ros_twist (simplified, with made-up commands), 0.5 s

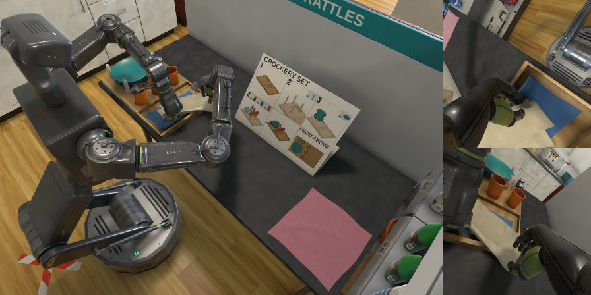R 529 -64 888, -1 0 -100, 22 98 0, 32, tips 15 23 124, 21 70 125, 4 70 126, -13 70 122, -27 73 109. L 372 5 842, 19 39 -90, 14 90 41, 11, tips 15 -34 125, 24 -60 126, 7 -60 125, -10 -40 66, -21 -39 59. Base. Camera 18 -760 1753, 37 44 -82, 76 -65 0

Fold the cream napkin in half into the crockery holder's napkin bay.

right_twist: {linear: {x: 0.000, y: 0.001, z: 0.000}, angular: {x: 0.00, y: 0.00, z: 0.00}}
right_gripper: {position: 0.032}
right_thumb: {thumb_x: 0.000, thumb_y: 0.000, thumb_z: 0.000}
right_index: {index_x: 0.000, index_y: 0.000, index_z: 0.000}
right_middle: {middle_x: 0.000, middle_y: 0.000, middle_z: 0.000}
right_ring: {ring_x: 0.000, ring_y: 0.000, ring_z: 0.000}
right_little: {little_x: 0.000, little_y: 0.000, little_z: 0.000}
left_twist: {linear: {x: -0.001, y: 0.002, z: -0.005}, angular: {x: -0.40, y: 0.10, z: -0.01}}
left_gripper: {position: 0.011}
left_thumb: {thumb_x: 0.000, thumb_y: 0.000, thumb_z: 0.000}
left_index: {index_x: 0.000, index_y: 0.000, index_z: 0.000}
left_middle: {middle_x: 0.000, middle_y: 0.000, middle_z: 0.000}
left_ring: {ring_x: 0.000, ring_y: 0.000, ring_z: 0.000}
left_little: {little_x: 0.000, little_y: 0.000, little_z: 0.000}
cmd_vel: {linear: {x: 0.000, y: 0.000}, angular: {z: 0.000}}
